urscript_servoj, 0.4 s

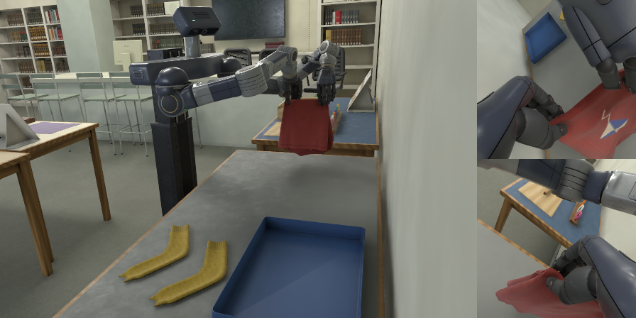R joints -14 104 -82 68 111 -68 -18, 347 248 295, 0 0 -100, -18 98 0, 1, tips 17 42 123, 20 59 127, 3 55 126, -13 49 122, -28 50 109. L joints 54 85 -53 74 107 -104 -51, 487 273 295, 0 0 -100, -18 98 0, 2, tips 14 -34 124, 21 -50 126, 3 -51 126, -13 -47 121, -28 -49 109. Torso joints 549. Base. Camera 945 -1286 599, -47 82 -32, 88 48 -5
servoj([-0.2441, 1.8200, -1.4259, 1.1797, 1.9386, -1.1781, -0.3101]) # right
rq_move(253) # right
set_thumb([0.017, 0.042, 0.123]) # right
set_index([0.020, 0.059, 0.127]) # right
set_middle([0.003, 0.055, 0.126]) # right
set_ring([-0.013, 0.049, 0.122]) # right
set_little([-0.028, 0.050, 0.109]) # right
servoj([0.9382, 1.4883, -0.9236, 1.2969, 1.8728, -1.8090, -0.8946]) # left
rq_move(249) # left
set_thumb([0.014, -0.034, 0.124]) # left
set_index([0.021, -0.050, 0.126]) # left
set_middle([0.003, -0.051, 0.126]) # left
set_ring([-0.013, -0.047, 0.121]) # left
set_little([-0.028, -0.049, 0.109]) # left
set_torso([0.549])
set_base([0.000, 0.000, 0.0000])

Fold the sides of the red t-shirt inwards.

servoj([-0.2471, 1.8208, -1.4270, 1.1778, 1.9380, -1.1783, -0.3084]) # right
rq_move(255) # right
set_thumb([0.020, 0.070, 0.108]) # right
set_index([0.019, 0.035, 0.117]) # right
set_middle([0.004, 0.045, 0.121]) # right
set_ring([-0.013, 0.048, 0.121]) # right
servoj([0.9401, 1.4879, -0.9229, 1.2966, 1.8734, -1.8101, -0.8962]) # left
rq_move(255) # left
set_thumb([0.020, -0.069, 0.107]) # left
set_index([0.019, -0.030, 0.116]) # left
set_middle([0.005, -0.040, 0.120]) # left
set_little([-0.028, -0.050, 0.109]) # left
set_base([-0.001, 0.005, 0.0000])
